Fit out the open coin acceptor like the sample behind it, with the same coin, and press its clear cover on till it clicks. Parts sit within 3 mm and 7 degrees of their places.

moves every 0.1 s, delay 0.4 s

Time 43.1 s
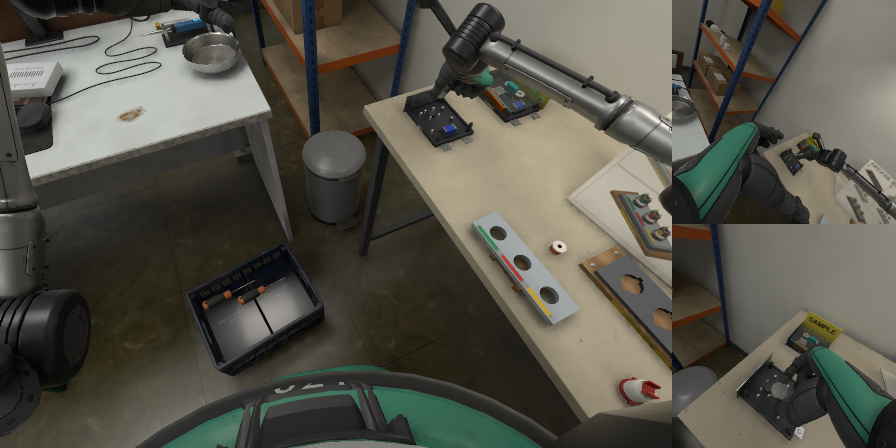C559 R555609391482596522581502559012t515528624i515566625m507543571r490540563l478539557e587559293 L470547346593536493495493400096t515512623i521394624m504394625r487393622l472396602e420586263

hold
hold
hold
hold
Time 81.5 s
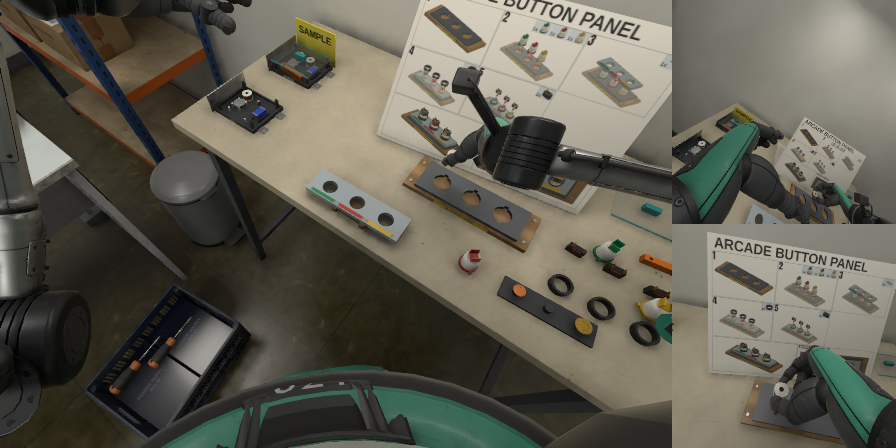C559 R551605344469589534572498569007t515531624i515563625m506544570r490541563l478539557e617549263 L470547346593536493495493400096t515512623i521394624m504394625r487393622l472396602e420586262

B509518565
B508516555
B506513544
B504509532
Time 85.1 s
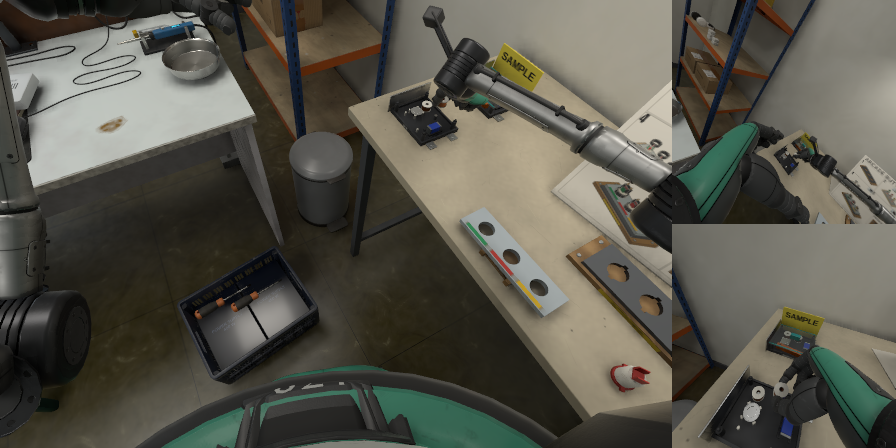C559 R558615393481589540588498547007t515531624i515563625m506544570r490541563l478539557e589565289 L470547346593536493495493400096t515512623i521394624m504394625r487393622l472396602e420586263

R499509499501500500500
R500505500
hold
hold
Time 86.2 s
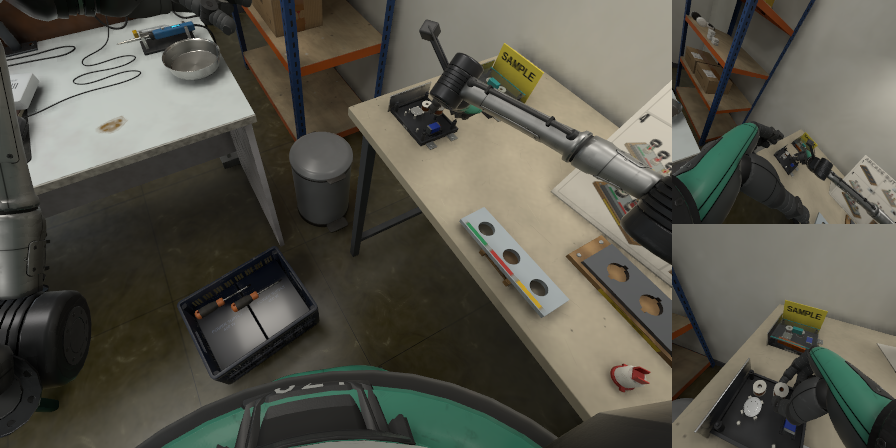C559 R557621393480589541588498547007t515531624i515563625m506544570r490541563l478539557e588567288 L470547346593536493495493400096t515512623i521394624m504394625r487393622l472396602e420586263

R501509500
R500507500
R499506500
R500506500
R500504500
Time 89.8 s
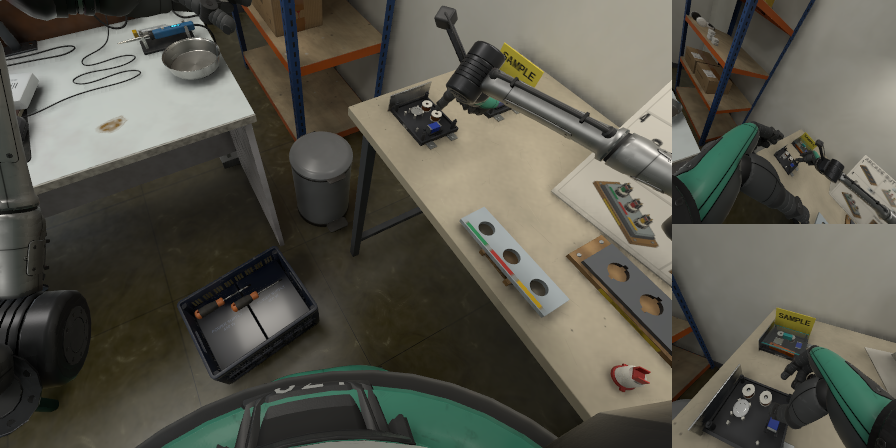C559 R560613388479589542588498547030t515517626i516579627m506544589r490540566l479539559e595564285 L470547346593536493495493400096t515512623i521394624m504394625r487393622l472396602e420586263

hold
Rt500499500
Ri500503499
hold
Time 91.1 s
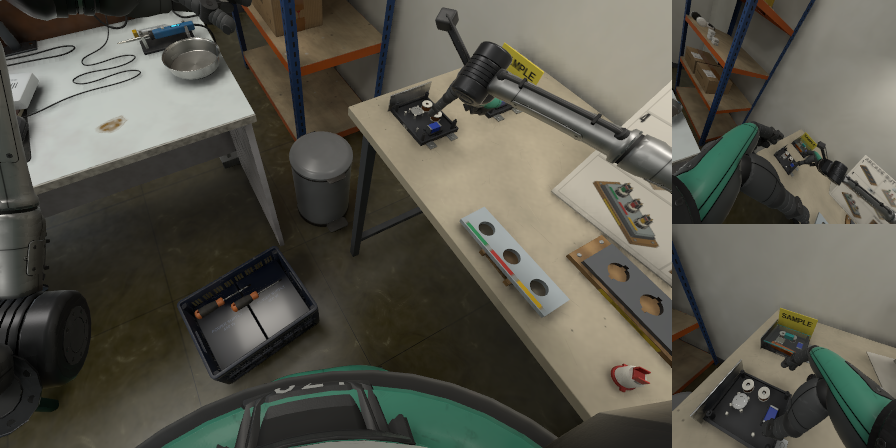C559 R559611384477590538583497556075t515503624i523592626m506595625r490540566l479539559e599562282 L470547346593536493495493400096t515512623i521394624m504394625r487393622l472396602e420586263

R495493477498481497500t500510500i500488500m500488500
R495495477498481496500t500508500i500488500m500488500
R495497476498481496500t500503500i500488500m500490500
R495499476498481497500t500502500i500495500m500495500
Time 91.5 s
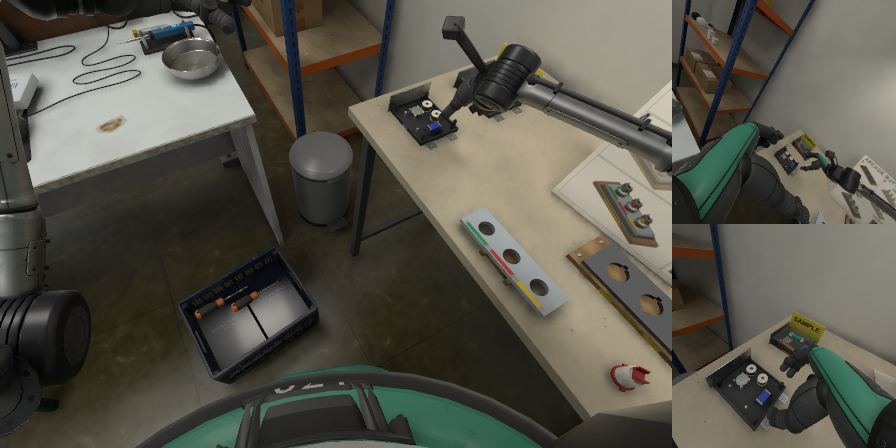C559 R557607375473592530566495575047t515519624i523582625m506580625r490540566l479539559e608557276 L470547346593536493495493400096t515512623i521394624m504394625r487393622l472396602e420586263

R495499476497481497500t500503500i500495500m500497500
R495499476497481497500i500499500
R495499477497482495500t500501500i500498500
R495500478497483494500t500502500i500499500m500498500
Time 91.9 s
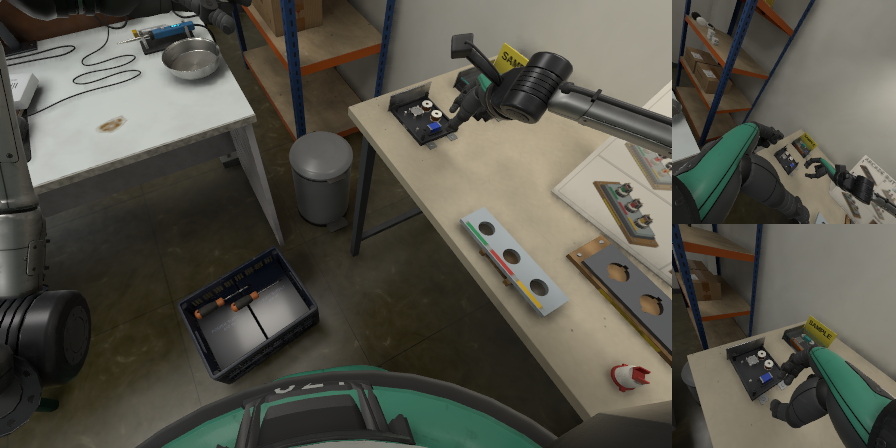C559 R555606366472594520544494590028t515525624i523568625m506567625r490540566l479539559e614551269 L470547346593536493495493400096t515512623i521394624m504394625r487393622l472396602e420586263

R495499481497484493500t500501500m500501500
R495499483497486493500m500501500
R495499486498488494500m500501500
R497500488498491496500t500499500
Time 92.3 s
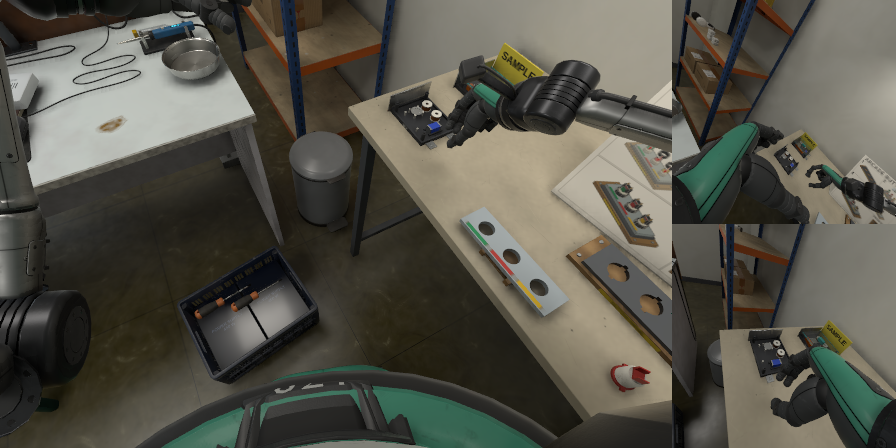C559 R553606357474596511522495597024t515527624i523567625m506566625r490540566l479539559e617547266 L470547346593536493495493400096t515512623i521394624m504394625r487393622l472396602e420586263

R498500491498493498500
R499500494499496499500
R499500497500498499500
hold
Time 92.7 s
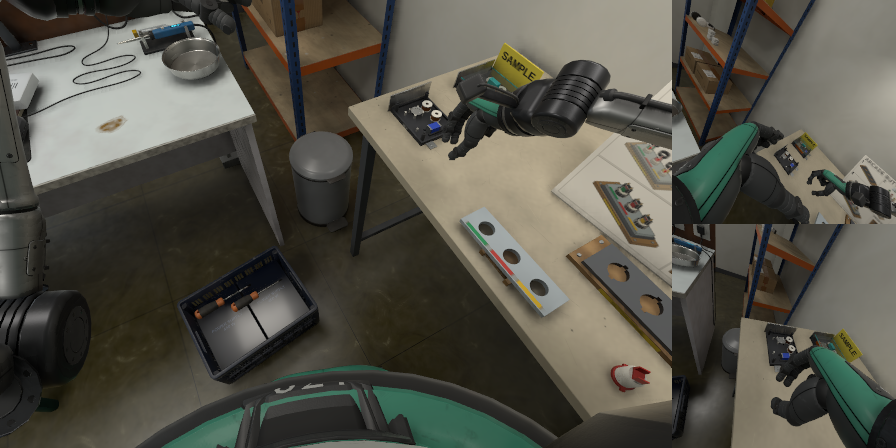C559 R552606350482598503502498600023t515528624i523566625m506566625r490540566l479539559e619544263 L470547346593536493495493400096t515512623i521394624m504394625r487393622l472396602e420586263

hold
hold
B500500498
R500499500 B499499491
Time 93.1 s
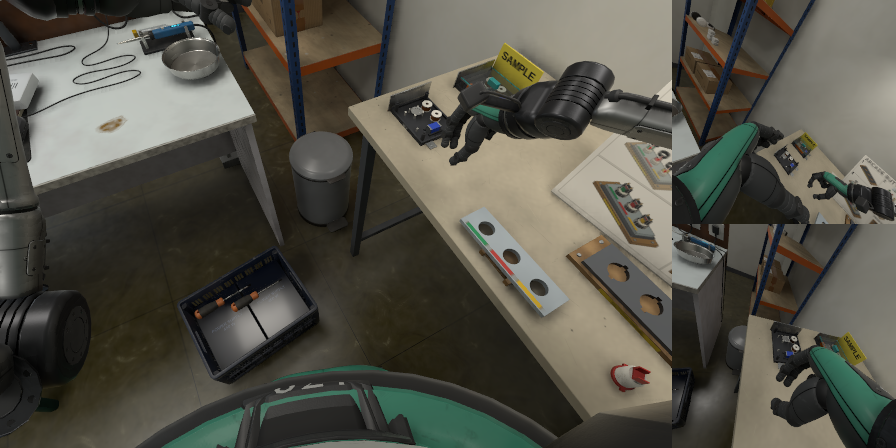C559 R551606348483599501498498600024t515527624i523566625m506566625r490540566l479539559e619543263 L470547346593536493495493400096t515512623i521394624m504394625r487393622l472396602e420586263

B497497481
B495495471
B494493461
B493492451
B491491441
B489490434
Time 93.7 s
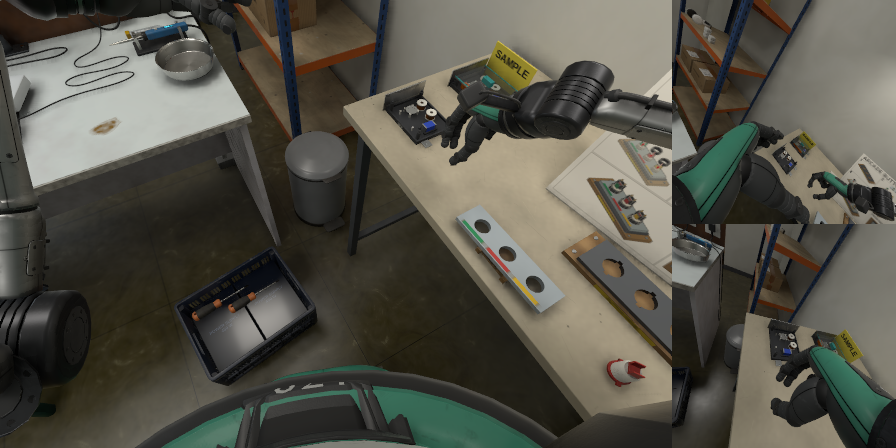C559 R551606348483599501498498600024t515527624i523566625m506566625r490540566l479539559e620543263 L470547346593536493495493400096t515512623i521394624m504394625r487393622l472396602e421586262

B488489427
B488488421
B487487416
B487486414
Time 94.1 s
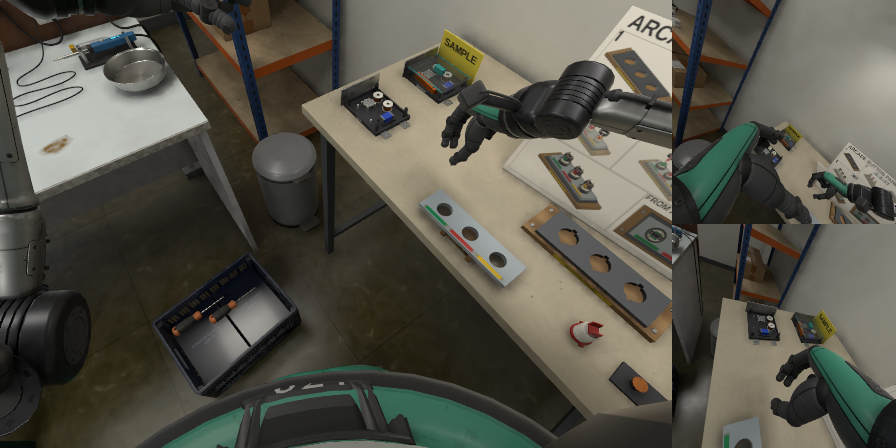C559 R551606348483599501498498600024t515527624i523566625m506566625r490540566l479539559e621543259 L470547346593536493495493400096t515512623i521394624m504394625r487393622l472396602e422586264

B486486413
B486487412
B486487413
B487487415
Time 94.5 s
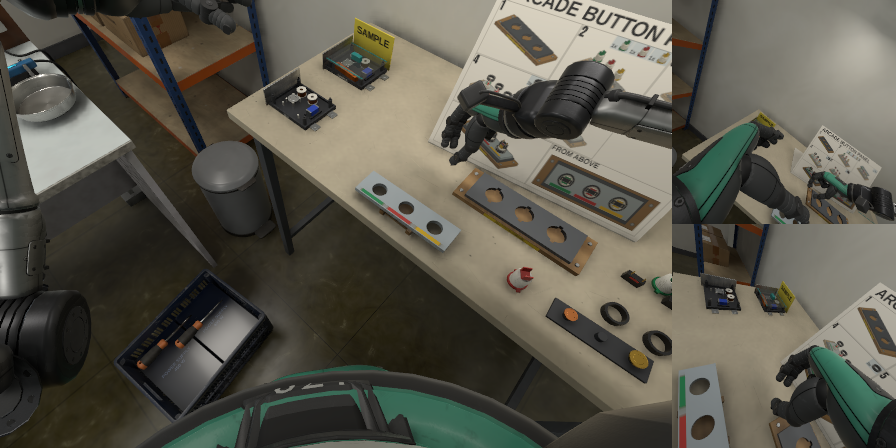C559 R551606348483599501498498600024t515527624i523566625m506566625r490540566l479539559e621543259 L470547346593536493495493400096t515512623i521394624m504394625r487393622l472396602e423586264

B487487419
B488488423
B489489430
B491491437
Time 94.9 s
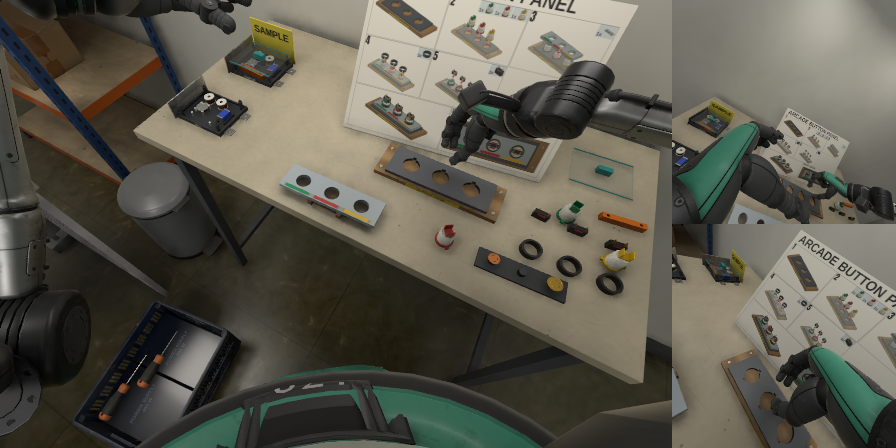C559 R551606348483599501498498600024t515527624i523566625m506566625r490540566l479539559e621543259 L470547346593536493495493400096t515512623i521394624m504394625r487393622l472396602e422586265

B492492445
B493493454
B494494465
B496496475
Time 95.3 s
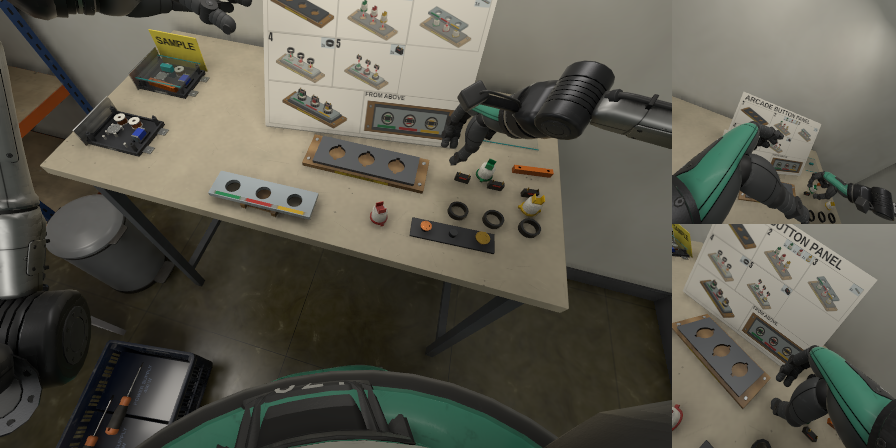C559 R551606348483598501498498600024t515527624i523566625m506566625r490540566l479539559e619543263 L470547346593536493495493400096t515512623i521394624m504394625r487393622l472396602e420586263

B498497485
hold
hold
hold
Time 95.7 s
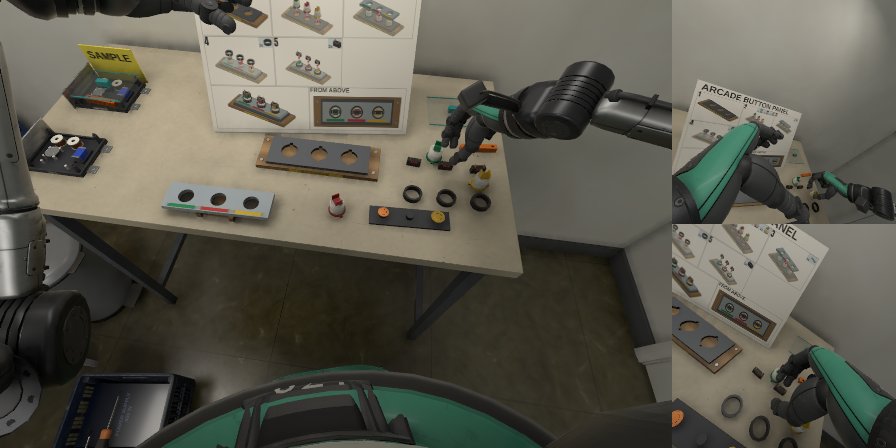C559 R551606348483599501498498600024t515527624i523566625m506566625r490540566l479539559e619543263 L470547346593536493495493400096t515512623i521394624m504394625r487393622l472396602e420586263

hold
hold
R505500505500500501500
R511500511500500502500
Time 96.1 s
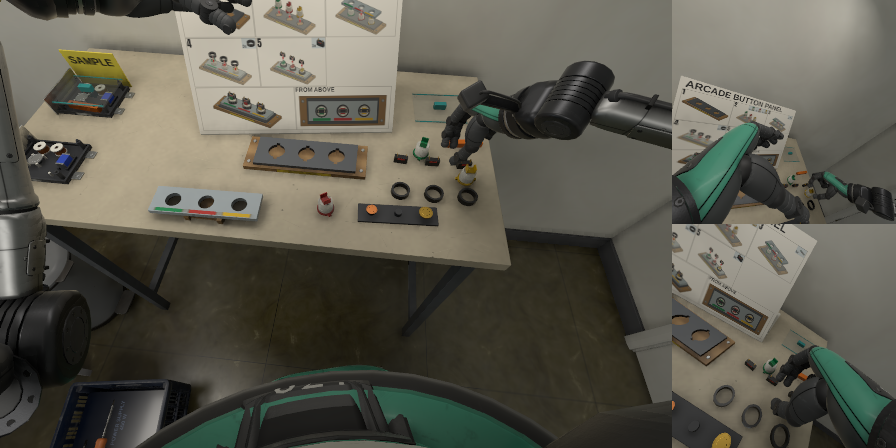C559 R551606348483599501498498600024t515527624i523566625m506566625r490540566l479539559e619543263 L470547346593536493495493400096t515512623i521394624m504394625r487393622l472396602e420586263

R522500522500499504500
R530500531500499506500
R538502539500499505500
R539505541
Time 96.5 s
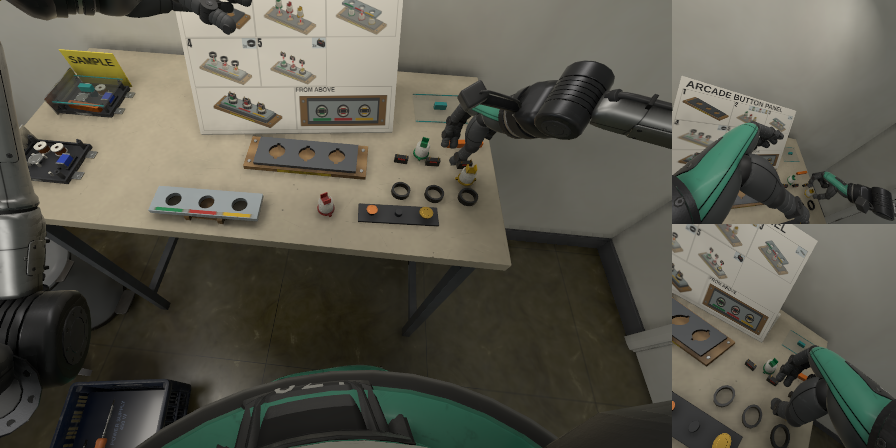C559 R552606349483598501498498600024t515527624i523566625m506566625r490540566l479539559e619543263 L470547346593536493495493400096t515512623i521394624m504394625r487393622l472396602e420586263

R535513538501500498500
R529522532501500494500
R522526524501500494500
R516524517501500496500
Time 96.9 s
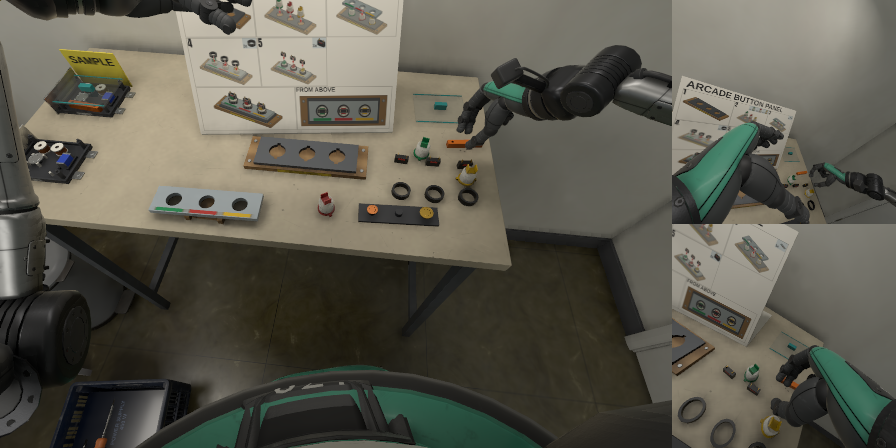C559 R564606362476597500497499600024t515527624i523566625m506566625r490540566l479539559e618545266 L470547346593536493495493400096t515512623i521394624m504394625r487393622l472396602e420586263

R510518510
R505512505
R502506502500500499500
hold
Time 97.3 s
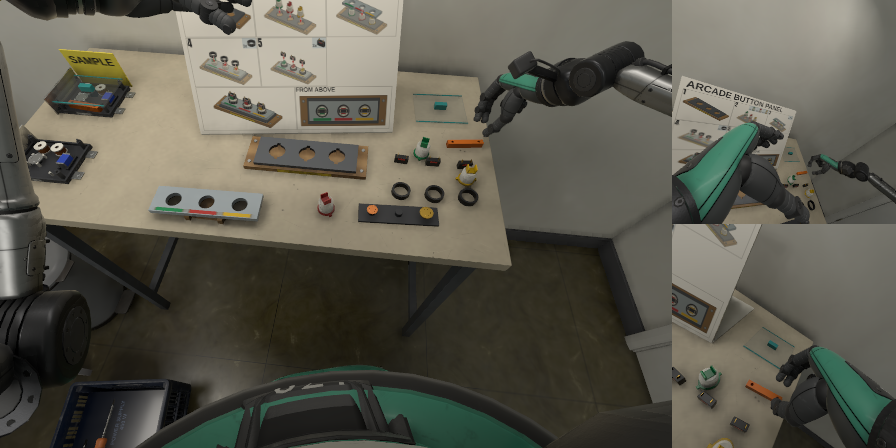C559 R575613373480598501496499600024t515527624i523566625m506566625r490540566l479539559e614549270 L470547346593536493495493400096t515512623i521394624m504394625r487393622l472396602e420586263

hold
hold
R498502499
R495505497
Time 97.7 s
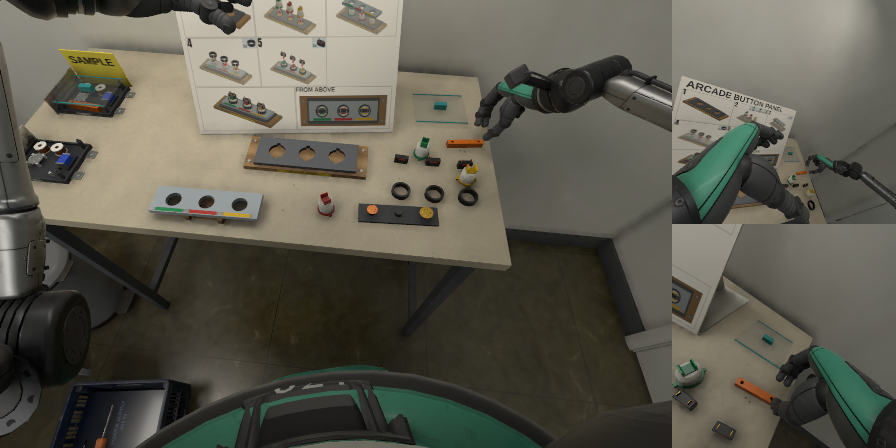C559 R578619376482598501496499600024t515527624i523566625m506566625r490540566l479539559e612552273 L470547346593536493495493400096t515512623i521394624m504394625r487393622l472396602e420586263

R491509495
R490512495501500500500
R492513496
R496512498
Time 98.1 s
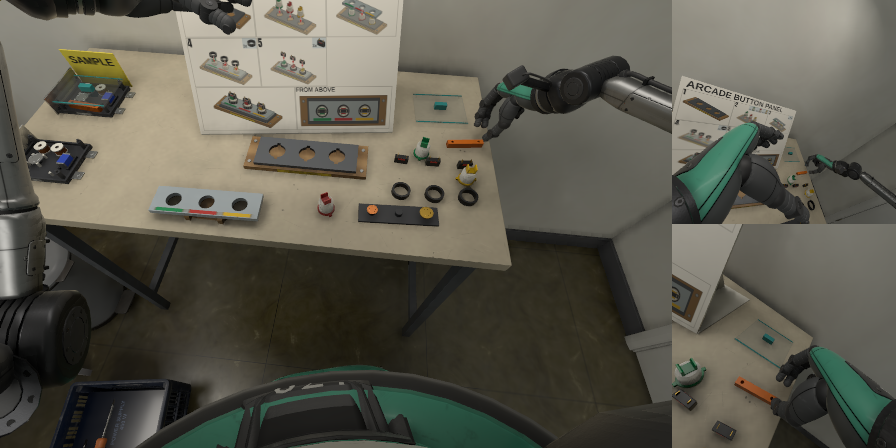C559 R577620376482598501496498600024t515527624i523566625m506566625r490540566l479539559e611553273 L470547346593536493495493400096t515512623i521394624m504394625r487393622l472396602e420586263

R498509500
R499506500
hold
hold
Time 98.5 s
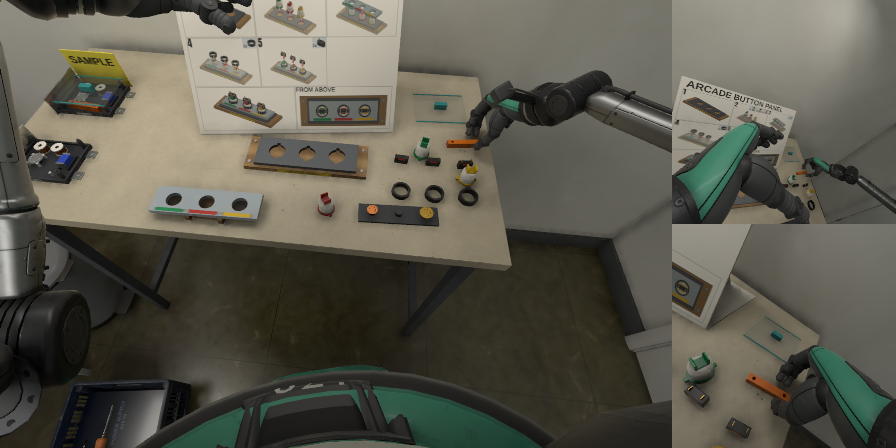C559 R574625374483598502496498600024t515527624i523566625m506566625r490540566l479539559e611554273 L470547346593536493495493400096t515512623i521394624m504394625r487393622l472396602e420586263

Rt500503500i500497500m500498500
Rt500505500i500495500m500496500
Rt500505500
Rt500505500i500495500m500496501
Rt500505500i500495500m500496501
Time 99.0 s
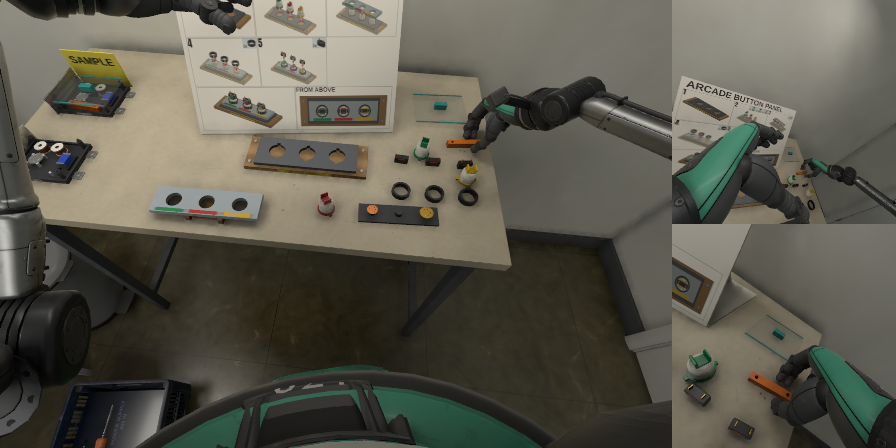C559 R574626375483598502496497600023t515527624i523566625m506566625r490540566l479539559e610555273 L470547346593536493495493400096t515512623i521394624m504394625r487393622l472396602e420586263

Rt500504500i500495500m500496500
Rt500505500i500494500m500494500
Rt500500499i500500499m500494500
Rt500505498i500497499m500498499
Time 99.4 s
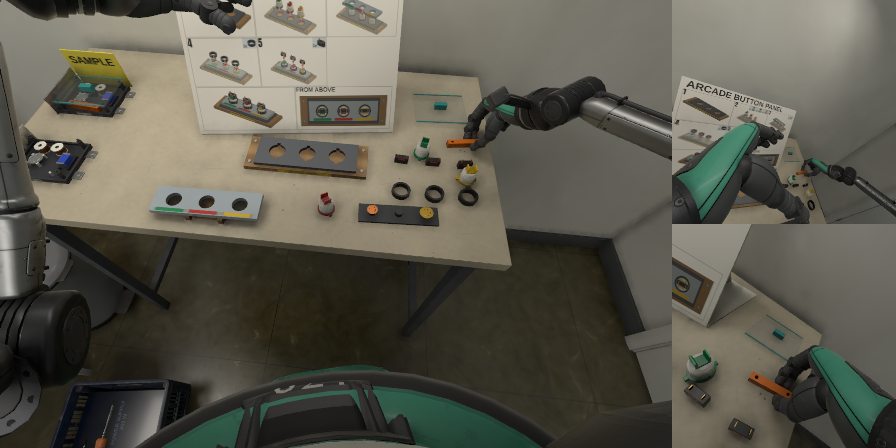C559 R574626375483598502496497600013t515533624i523560626m506562625r490540566l479539559e610555273 L470547346593536493495493400096t515512623i521394624m504394625r487393622l472396602e420586263

Rt501511496i499496498m499498498r500500498l500500498
Rt501515495i499494498m499497497r500500497
R501498499t501513496l500500497
R501493499i499494498r500500497
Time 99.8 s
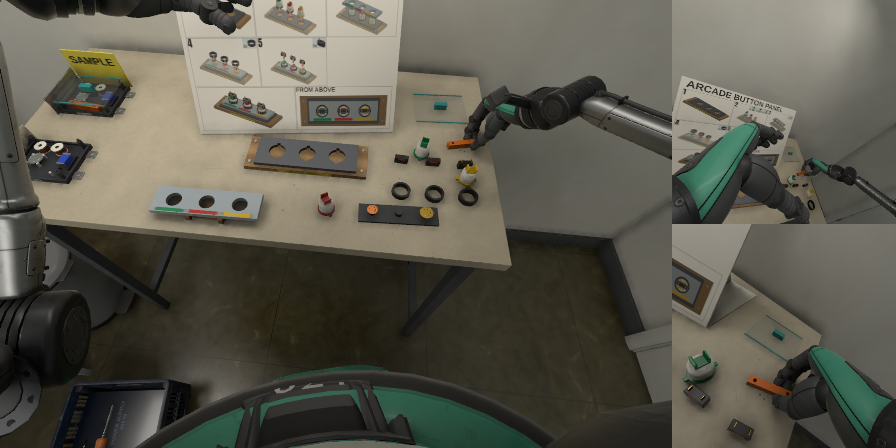C559 R574626375483598502496497600010t515533625i524557626m507558626r490540566l479539559e610555273 L470547346593536493495493400096t515512623i521394624m504394625r487393622l472396602e420586263

R501486500m500495498r500500497l501501498
R500481501r500500497l501501498
R500475500
R499472499i498493498r500500497l500500498
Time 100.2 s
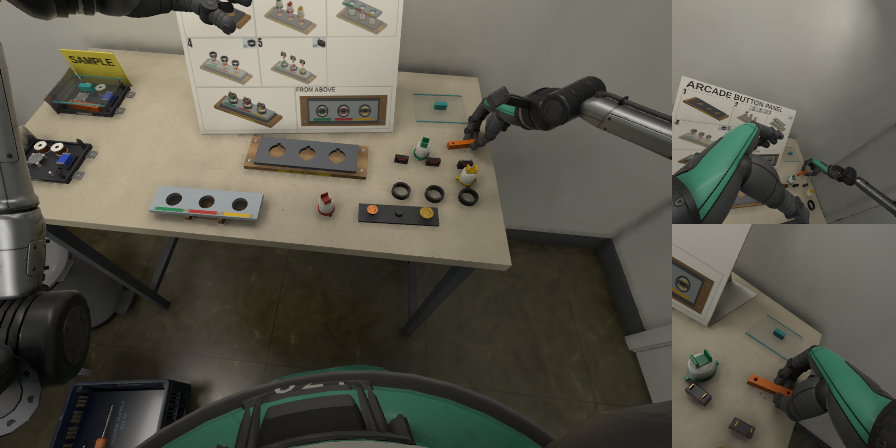C559 R574626374483598502496498600008t515536624i524557626m506559625r490540563l479539557e611555273 L470547346593536493495493400096t515512623i521394624m504394625r487393622l472396602e420586263

R496470496
R492471491t502511497l500500498
R484475482r499501498l500501498
R476481473e510485489
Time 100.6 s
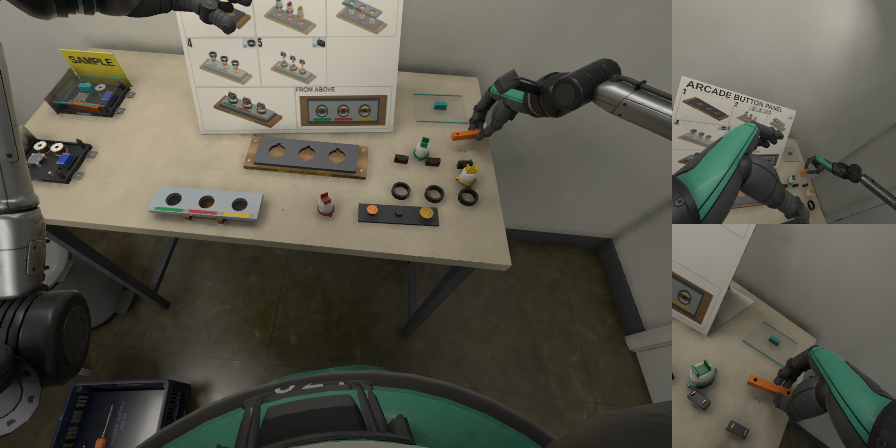C559 R574616374483598502496497600008t515536624i524557626m506559625r491540559l479540554e613551271 L470547346593536493495493400096t515512623i521394624m504394625r487393622l472396602e420586263

R468490465
R465495461t502512496r500502499l500501499
R465500461
R470500466
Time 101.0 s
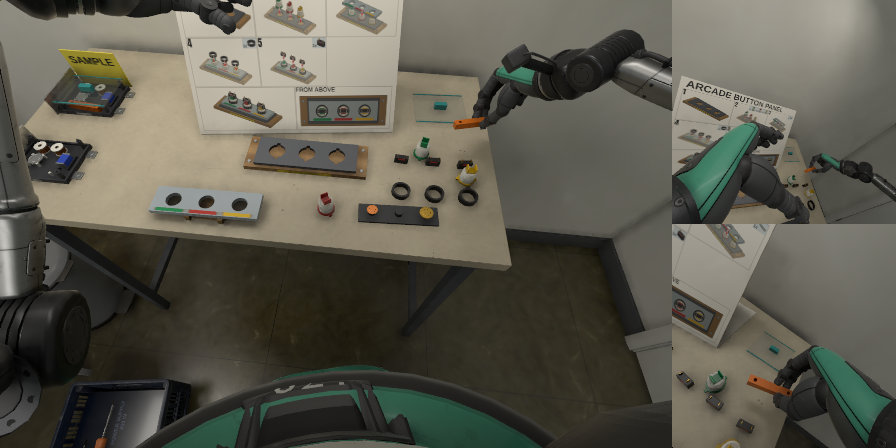C559 R569607369483598502496497600008t515536624i523557626m506559625r490541557l479541552e615548269 L470547346593536493495493400096t515512623i521394624m504394625r487393622l472396602e420586263

R478501475
R486500485
R494500493
hold
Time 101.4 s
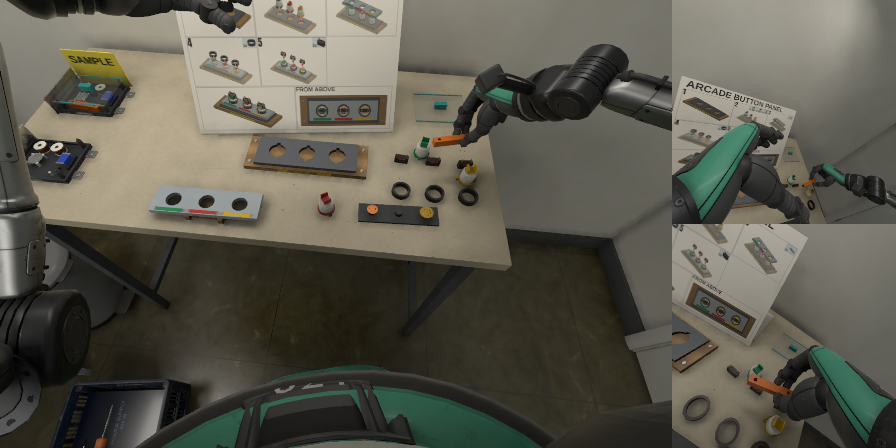C559 R555605353483599502497497600008t515536624i523557626m506559625r490542556l478542551e619543264 L470547346593536493495493400096t515512623i521394624m504394625r487393622l472396602e420586263

hold
R500500500
hold
B500500502
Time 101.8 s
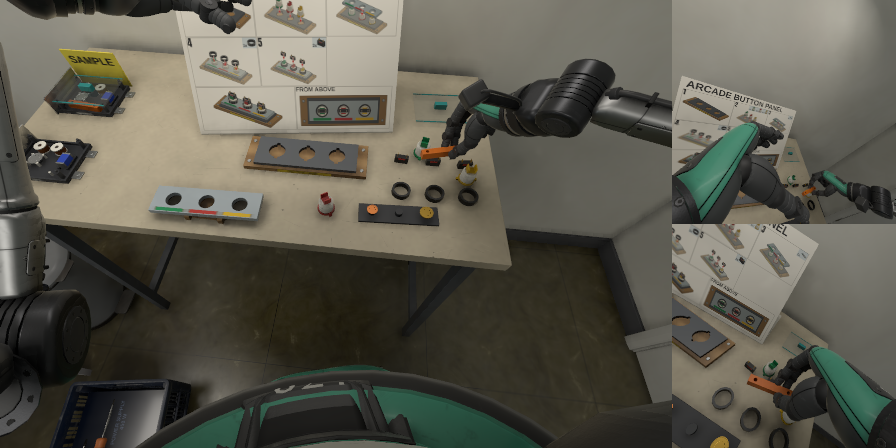C559 R551605349483599502496497600008t515536624i523557626m506559625r490542556l478542551e619543263 L470547346593536493495493400096t515512623i521394624m504394625r487393622l472396602e420586263

B501501508
B502503518
B504505529
B505506539
B507507548
B507508556
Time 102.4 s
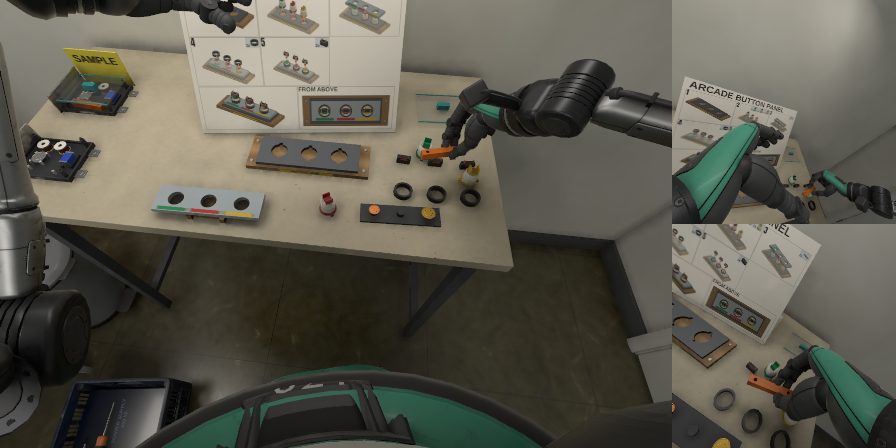C559 R551606349483598502496497600008t515536624i523557626m506559625r490542556l478542551e618543263 L470547346593536493495493400096t515512623i521394624m504394625r487393622l472396602e420586263

B508510564
B509511572
B510512578
Ri499492497m500496499 B510512582
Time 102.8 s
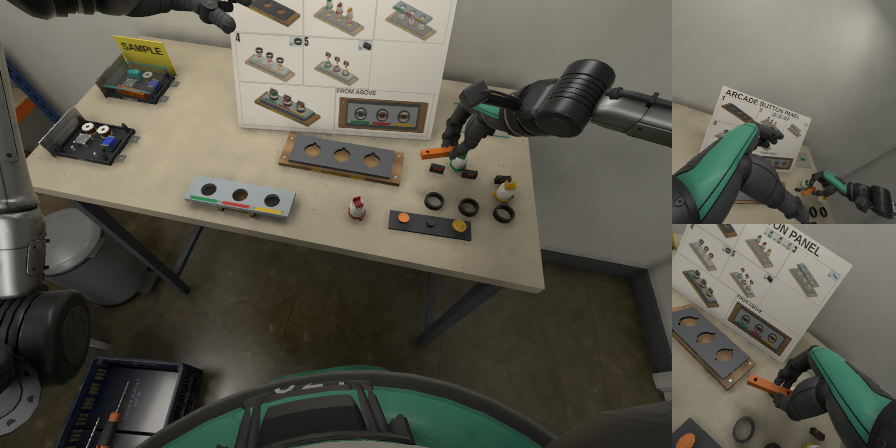C559 R551606349483598502496497600008t515536624i523557626m506559625r490542556l478542551e620543260 L470547346593536493495493400096t515512623i521394624m504394625r487393622l472396602e422586264

B510513585
B511513588
B511514589
B511514588
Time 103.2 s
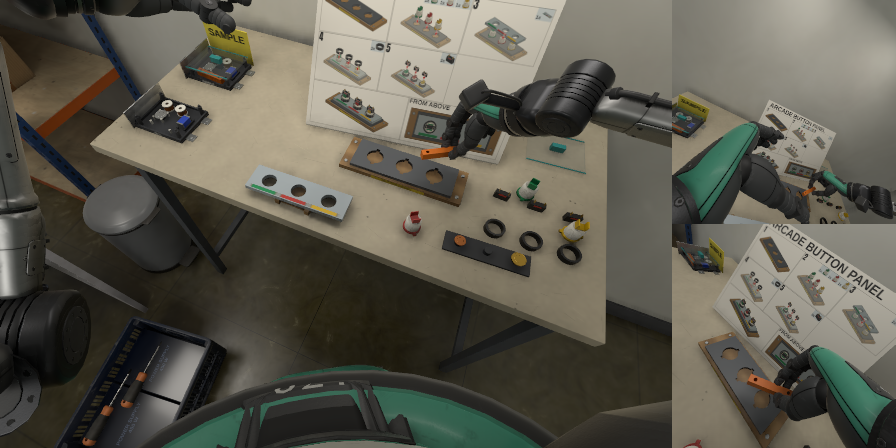C559 R551606349483598502496498600008t515536624i523557626m506559625r490542556l478542551e621543259 L470547346593536493495493400096t515512623i521394624m504394625r487393622l472396602e422586264

B510514586
B510513584
B510512580
B509511574
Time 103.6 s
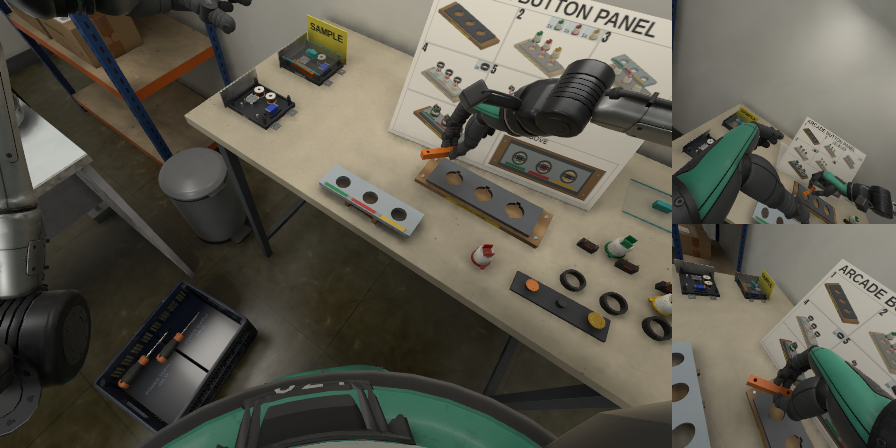C559 R551606349483598502496498600008t515536624i524557626m507559625r490542556l478542551e621543259 L470547346593536493495493400096t515512623i521394624m504394625r487393622l472396602e422586265

B508510568
B507509561
B507508552
B506507543
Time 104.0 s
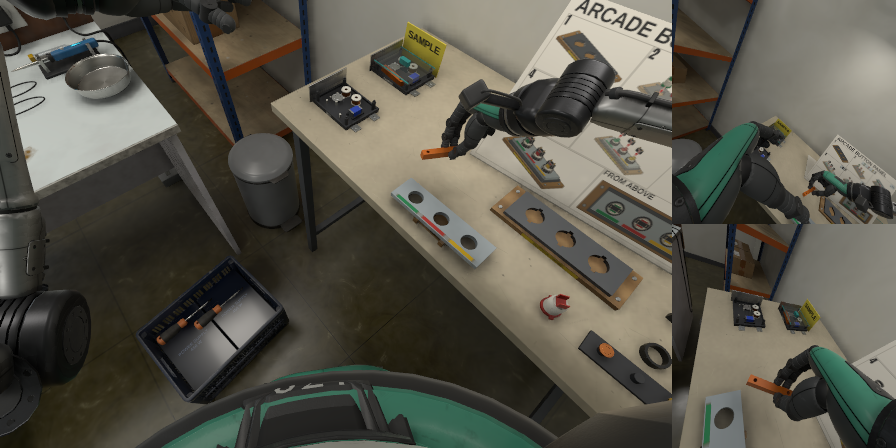C559 R551606349483599502496498600008t515536624i524557626m507559625r490542556l478542551e619543263 L470547346593536493495493400096t515512623i521394624m504394625r487393622l472396602e420586263

B505505534
B503503524
B502502513
hold
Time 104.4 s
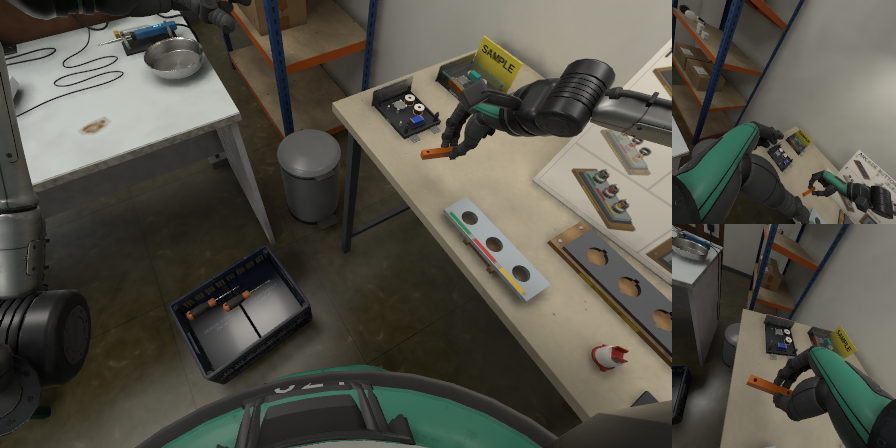C559 R551605349483599502496498600008t515536624i524557626m507559625r490542556l478542551e619543263 L470547346593536493495493400096t515512623i521394624m504394625r487393622l472396602e421586263

hold
hold
R500500502500502500500
R500500505500505500500
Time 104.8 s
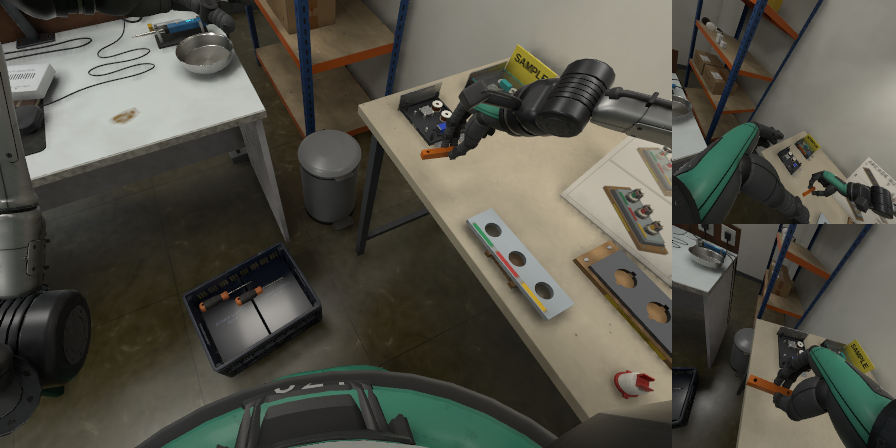C559 R551606349483599502496498600008t515536624i524557626m507559625r490542556l478542551e619543263 L470547346593536493495493400096t515512623i521394624m504394625r487393622l472396602e421586263

R499499510500510501500
R499499514500514502500
R499500518501518503500
R499500520501520503500
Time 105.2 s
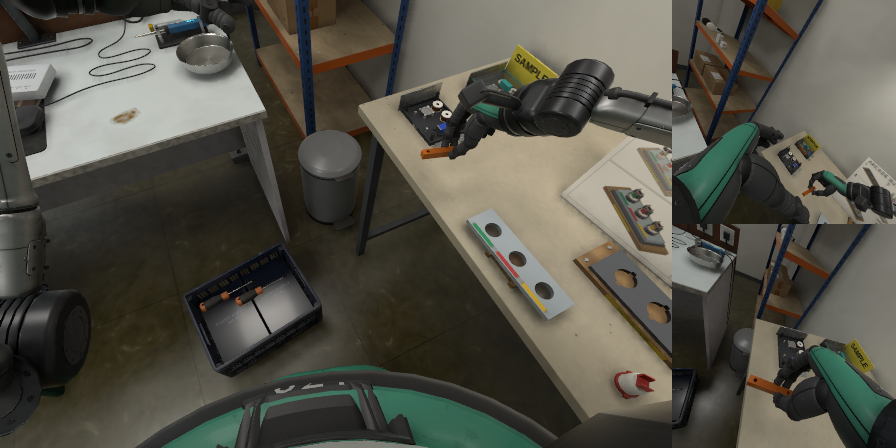C559 R551606350483598502498498600008t515536624i524557626m507559625r490542556l478542551e619544263 L470547346593536493495493400096t515512623i521394624m504394625r487393622l472396602e420586263

R499500520501520503500
R498500520501520502500
R498501520501520500500
R498500520501520499500t503511497
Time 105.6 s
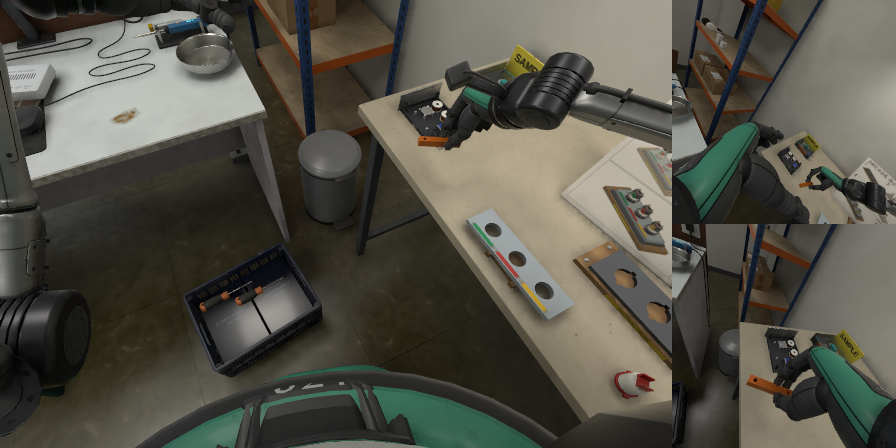C559 R551606357480598507522498598008t515536624i524557626m507559625r490542556l478542551e615549268 L470547346593536493495493400096t515512623i521394624m504394625r487393622l472396602e420586263

R498500521501521499500
R498501521501521500500
R497502520501520500500e474511522
R498503520500520499500e473508522
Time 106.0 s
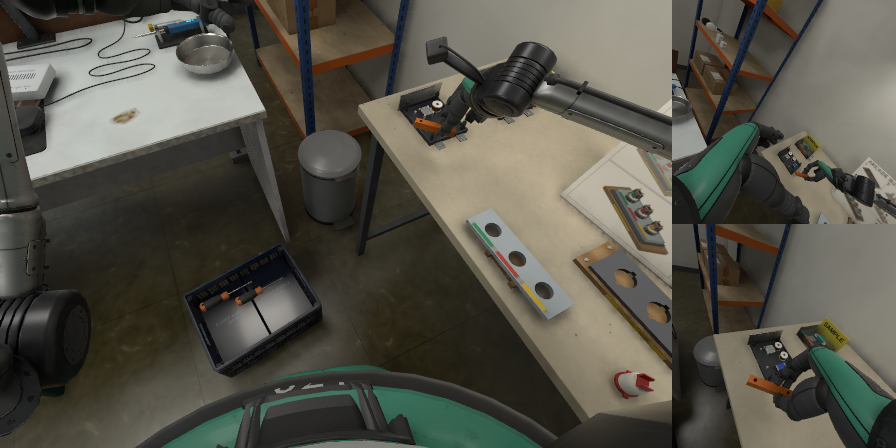C559 R550606365481597513548497588008t515536624i524557626m507559625r490542556l478542551e608556276 L470547346593536493495493400096t515512623i521394624m504394625r487393622l472396602e420586263

R498504520500520499500
R498505520500521499500
R498506519499521498500
R497506519498520498500
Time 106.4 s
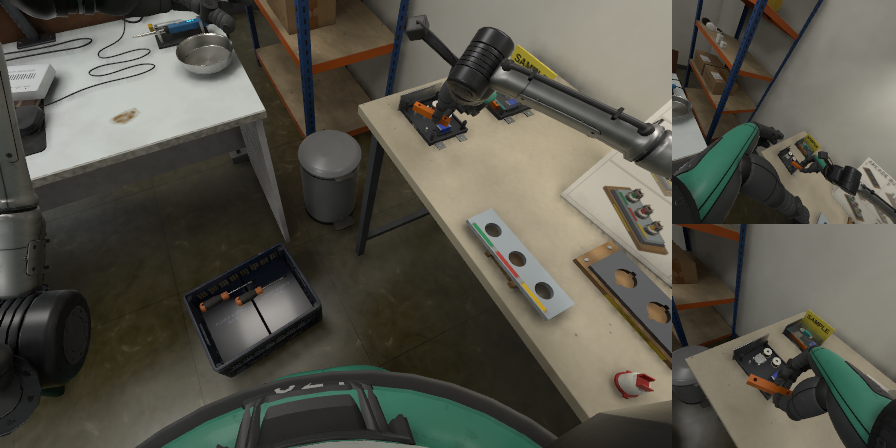C559 R550607373486597518571497571008t515535624i524557626m507559625r490542556l478542551e598561284 L470547346593536493495493400096t515512623i521394624m504394625r487393622l472396602e420586263

R498508517498518498500
R499509515498517498500
R499510510498514498500
R499509506499511499500
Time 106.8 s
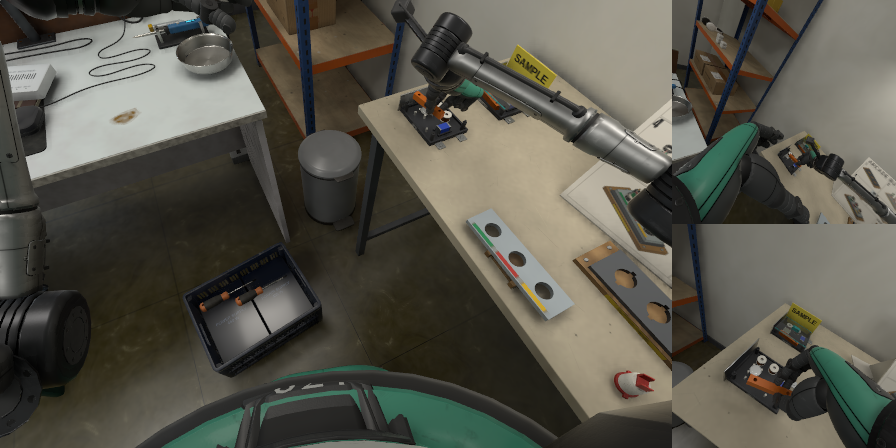C559 R549610381493598519588497548008t515535624i524557626m507559625r490542556l478542551e584564293 L470547346593536493495493400096t515512623i521394624m504394625r487393622l472396602e420586263

R499507503500508499500
R500505502500506500500
R500503501
hold
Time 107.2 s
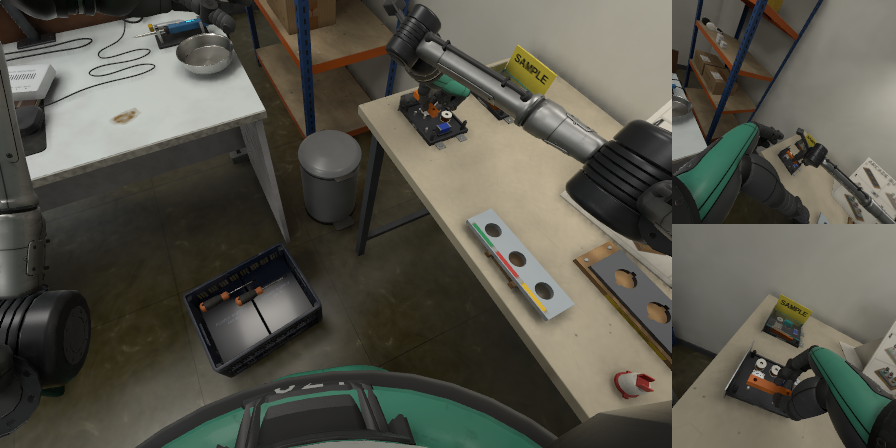C559 R549614385498598517595497530008t515535624i524557626m507559625r490542556l478542551e572564298 L470547346593536493495493400096t515512623i521394624m504394625r487393622l472396602e420586263

hold
hold
hold
hold
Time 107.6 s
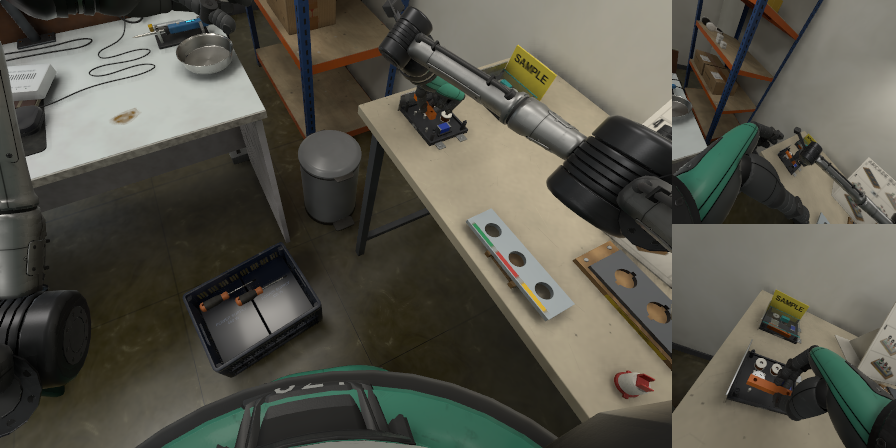C559 R549615386499598517597497524008t515535624i524557626m507559625r490542556l478542551e569564299 L470547346593536493495493400096t515512623i521394624m504394625r487393622l472396602e420586263

R499500500
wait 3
R500502499
R500505499
R501509498500500501500
R501510499
R501507499
R500503499500500501500
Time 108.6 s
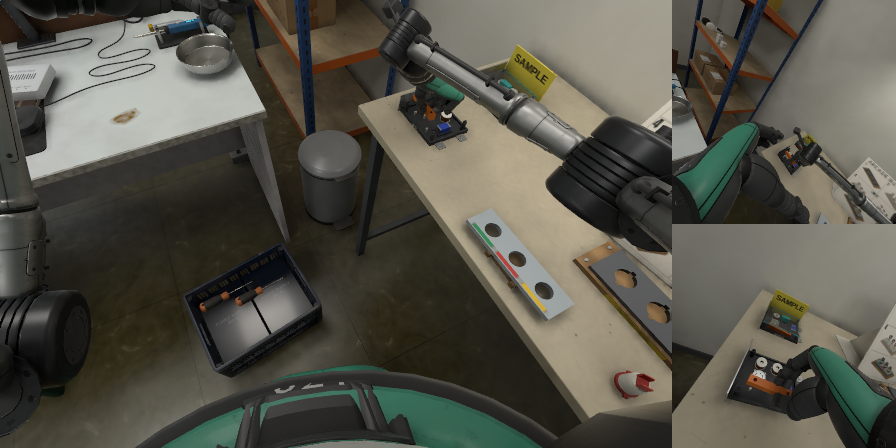C559 R549616386499598517597497525008t515535624i524557626m507559625r490542556l478542551e569564298 L470547346593536493495493400096t515512623i521394624m504394625r487393622l472396602e420586263

R500501499
hold
R500500500
hold
